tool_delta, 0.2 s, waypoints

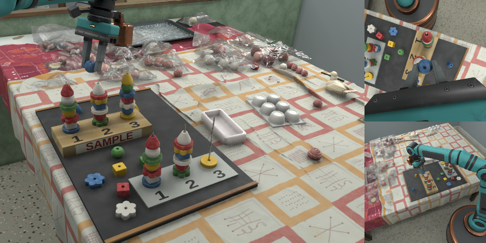R -226 415 959, -16 94 -30, -89 -1 45, 34. Camera 636, 3 52 85, 100 -7 0

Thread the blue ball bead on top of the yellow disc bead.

R499424489507500484492
